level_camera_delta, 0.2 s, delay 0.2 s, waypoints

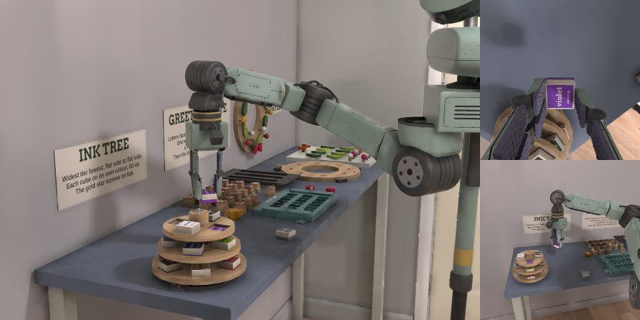R -73 319 1290, -1 100 0, 95 0 32, 33. Camera 450, 0 19 98, 100 0 0

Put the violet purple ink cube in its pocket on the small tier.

R522472432500464499484
